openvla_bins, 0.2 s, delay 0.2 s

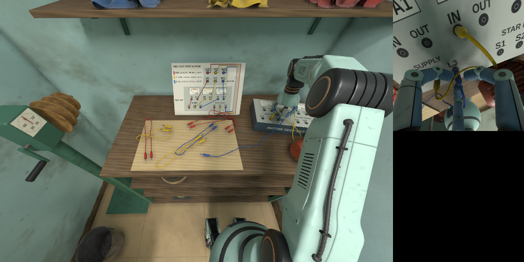R 455 -73 705, 12 73 67, 51 53 -67, 22, tips 0 -19 132, 17 9 132, -16 9 132. Base. Camera 1521, 0 -60 -80

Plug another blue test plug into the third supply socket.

128 128 128 128 128 128 34 128 130 128 126 127 128 129 127 128 128 128 128
